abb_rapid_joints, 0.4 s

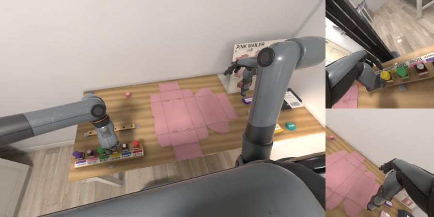R joints 6 16 24 138 26 -111 -2, 436 -382 321, 0 0 -100, 100 0 0, 96, tips 17 -13 122, 29 106 123, 6 107 125, -18 107 121. L joints 54 63 -78 119 99 -78 -104, 368 168 106, 9 2 -100, 96 26 10, 18, tips 17 -23 123, 26 -70 125, 6 -45 70, -13 -42 62. Torso joints 769. Base. Camera 120 -15 711, 54 -12 -83, -21 -98 0
T_ROB_R: MoveAbsJ [6.2,15.8,23.5,138.1,25.7,-111.1,-2.1], vmax, fine, tool0;
T_ROB_R: g_MoveTo 96.0;
T_ROB_R: Set_thumb [16.9,-12.7,121.9];
T_ROB_R: Set_index [29.1,106.0,123.5];
T_ROB_R: Set_middle [5.6,107.0,124.6];
T_ROB_R: Set_ring [-18.0,106.8,121.1];
T_ROB_L: MoveAbsJ [53.8,63.2,-78.4,118.5,99.3,-77.7,-104.0], vmax, fine, tool0;
T_ROB_L: g_MoveTo 17.6;
T_ROB_L: Set_thumb [16.6,-23.0,123.4];
T_ROB_L: Set_index [25.6,-69.6,124.9];
T_ROB_L: Set_middle [5.6,-44.6,70.0];
T_ROB_L: Set_ring [-13.3,-41.6,62.1];
Set_torso [769.1];
Set_base [0.0,0.0,0.0];

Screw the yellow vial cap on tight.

T_ROB_R: MoveAbsJ [6.0,15.8,23.5,138.2,25.7,-110.9,-2.2], vmax, fine, tool0;
T_ROB_L: MoveAbsJ [45.8,75.5,-75.1,125.5,96.1,-51.8,-66.5], vmax, fine, tool0;
T_ROB_L: Set_thumb [17.0,-22.7,123.5];
T_ROB_L: Set_index [25.3,-69.4,124.9];
T_ROB_L: Set_middle [5.6,-43.6,75.0];
T_ROB_L: Set_ring [-13.2,-40.1,66.7];
